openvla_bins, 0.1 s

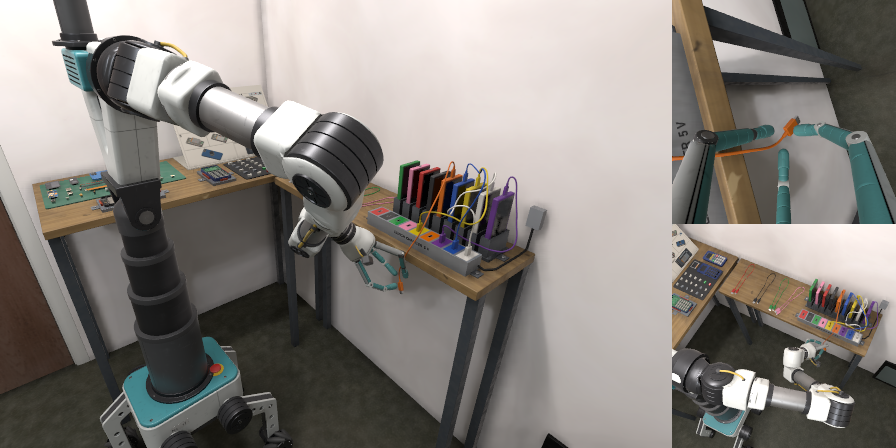R 158 138 982, 66 56 51, -75 38 55, 30, tips 0 -21 200, 19 10 199, -19 10 200. Base. Camera 1358, 0 -88 -47

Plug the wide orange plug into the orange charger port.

129 129 129 128 130 128 44 128 128 128 128 128 128 128 128 128 128 128 128
